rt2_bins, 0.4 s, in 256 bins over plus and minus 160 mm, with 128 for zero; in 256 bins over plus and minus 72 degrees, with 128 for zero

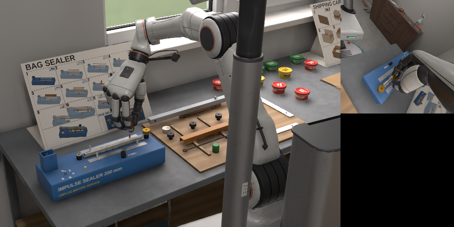R 558 146 130, 0 -1 -100, -53 85 -1, 13, tips 21 49 176, 34 83 178, 9 83 178, -14 61 79, -31 59 72. Base. Camera -729 631 887, 80 -39 -47, -43 -90 1

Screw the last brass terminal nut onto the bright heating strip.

0 117 196 128 128 128 152 254 128 128 128 128 128 128 128 128 128 128 128 128 128 128 128 128 128 128
